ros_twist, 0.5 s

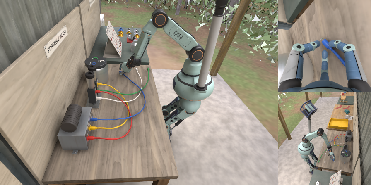R 553 -5 851, 55 -42 -72, -58 43 -70, 27, tips 0 -22 146, 18 11 146, -19 11 147. Base. Camera 215 1187 1607, 10 -77 -63, -98 -20 8

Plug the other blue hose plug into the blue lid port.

twist: {linear: {x: 0.009, y: -0.007, z: -0.026}, angular: {x: 0.00, y: 0.00, z: 0.00}}
gripper: {position: 0.028}
thumb: {thumb_x: 0.000, thumb_y: 0.000, thumb_z: 0.000}
index: {index_x: 0.000, index_y: 0.000, index_z: 0.000}
middle: {middle_x: 0.000, middle_y: 0.000, middle_z: 0.000}
cmd_vel: {linear: {x: 0.000, y: 0.000}, angular: {z: 0.000}}
